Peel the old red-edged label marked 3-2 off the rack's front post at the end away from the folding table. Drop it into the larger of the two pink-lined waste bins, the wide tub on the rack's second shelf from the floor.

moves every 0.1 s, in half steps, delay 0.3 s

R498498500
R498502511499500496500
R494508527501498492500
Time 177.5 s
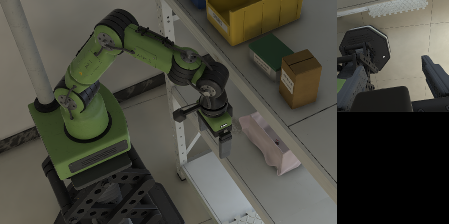C549 R505785468500600500545500411094e450712499

R487518555502496488500
R479530579504496485500
R471536592506498485500
R467540595506498489500
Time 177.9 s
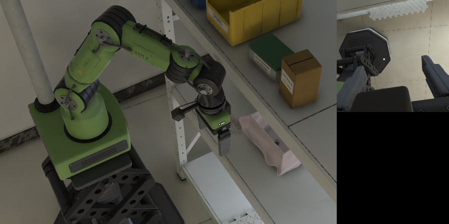C549 R504787474505600501546498411094e446709503

R465542593505498493500
R465542591506500497500
R465542591508500499500
R465544593508500499494
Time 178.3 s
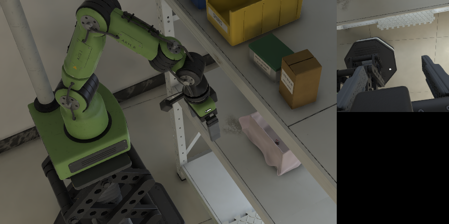C549 R498797495514599504547497412094e438704510

R467544593506500499500
R469544592506502499489
R471544592506502497500
R469542592506502497484
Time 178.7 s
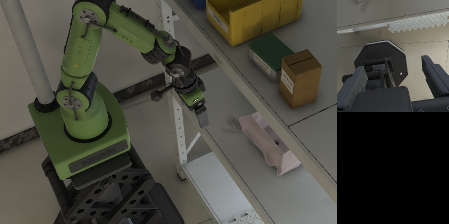C549 R492807515515599508547500412094e437703515

R469542594508502497500
R469542594508502497495
R471540592505500495500
R469540592505500493495
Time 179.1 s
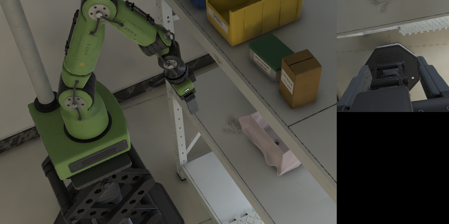C549 R486817536517598512545503411078e441705521

R467540595507502491500
R465538593507502491495
R463536591506502489500
R461534592506502487500
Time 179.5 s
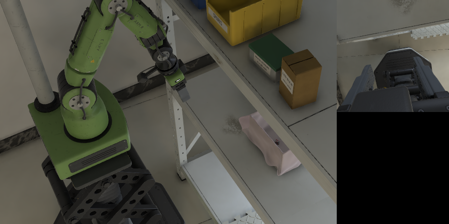C549 R479827559523596516544504410063e447709532

R458534590506500487500
R456532589506500485500
R452532587507502483500
R448532586508502478500
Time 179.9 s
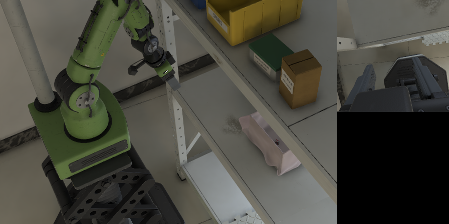C549 R472834576530593519544504410063e449716552

R447530584510500474500
R449528584509500472500
R460524576511500470500
R476520565513500469500
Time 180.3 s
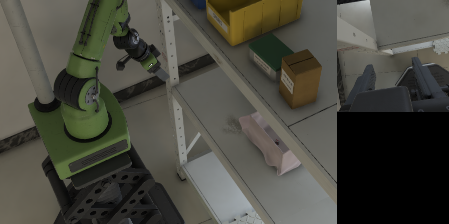C549 R460843598546585524544501410063e435728576

R492514548512498476500
R503508528509500482500
R506502511507500491500
hold
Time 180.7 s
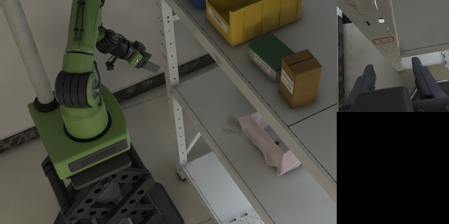C549 R456847611560574530545500411063e417743591

hold
hold
hold
hold
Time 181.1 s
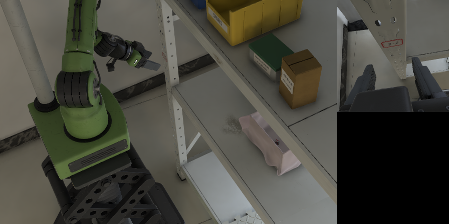C549 R457848612563571532545500411063e414746592

hold
R501496496
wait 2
R502498498500500500480
R511500502
R521504505
R523506506
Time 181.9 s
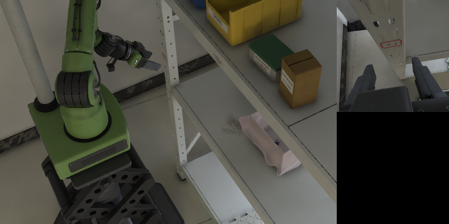C549 R457847612563571532545500411063e414746592

R522504508
R519500507
R515498506
R511498502
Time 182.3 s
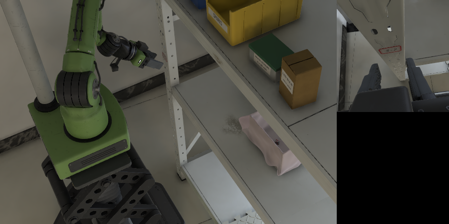C549 R461849614563571532545500411043e419747592

R506498501e512504500
R504496501
R502496500
hold
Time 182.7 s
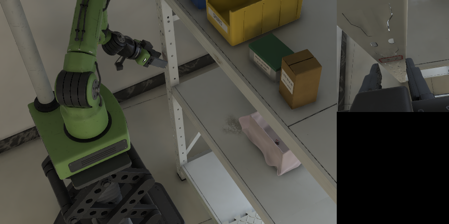C549 R464849615563571532545500411043e422747592

hold
R502496500500500498497
R502496500500500498496
hold
R502496500502500500500
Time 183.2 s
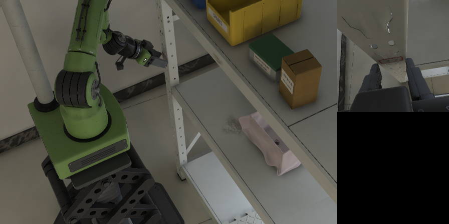C549 R464849615563571531545500411043e422747592

R502498500502500500497
hold
hold
R502496500
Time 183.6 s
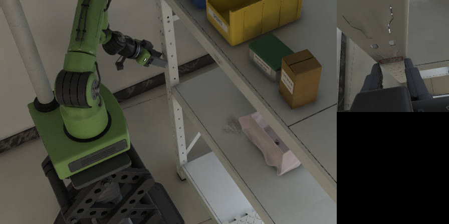C549 R464849615563571532545500411038e422748592

hold
R502496500500500500497
R502496500500500500496
R502498500500500500508
R502498500
hold
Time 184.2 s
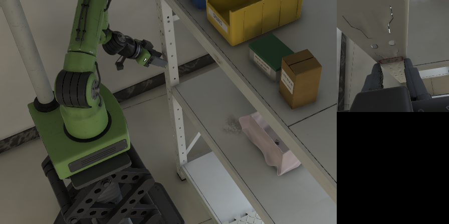C549 R464849615563571531545500411037e422747592

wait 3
R506496501502500500506
R509496503
R511496504
R513498504
hold
